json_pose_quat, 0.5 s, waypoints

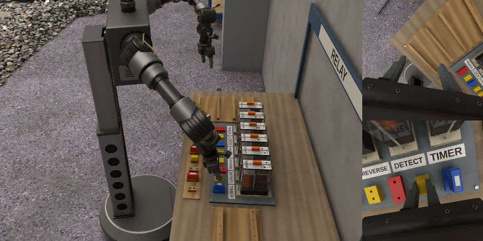R 390 -382 37, 31 -7 -95, -21 -98 1, 17. L 454 291 267, 9 4 -99, 38 -93 0, 71. Base. Camera 102 -1559 1255, 8 80 -60, 99 -12 -3
{"right": {"position": [0.390, -0.382, 0.037], "rotation": [0.020, 0.981, -0.103, 0.161], "gripper": 0.017}, "left": {"position": [0.454, 0.291, 0.267], "rotation": [0.011, -0.980, -0.191, -0.050], "gripper": 0.071}, "base": [0.000, 0.000, 0.000]}

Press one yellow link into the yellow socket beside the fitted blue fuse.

{"right": {"position": [0.389, -0.383, 0.037], "rotation": [0.016, 0.982, -0.104, 0.155], "gripper": 0.032}}
